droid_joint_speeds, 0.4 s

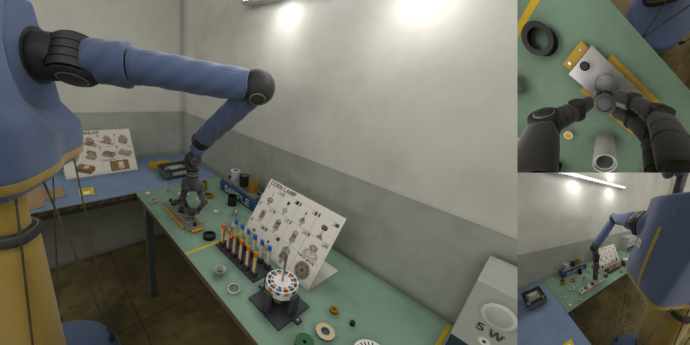R joints 60 91 -107 125 -49 -25 41, 327 -558 67, 0 0 -100, 28 96 0, 29, tips 0 -27 176, 15 25 178, -15 24 178. Torso joints 889. Base. Camera -833 -720 730, 93 -12 -36, -9 -99 10

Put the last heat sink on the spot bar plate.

[-0.05, 0.03, -0.02, 0.05, 0.06, -0.05, -0.02, 0.91, 0.000, 0.000, 0.000, 0.000, 0.000, 0.000, 0.000, 0.000, 0.000, 0.000, 0.000, 0.000, 0.000]
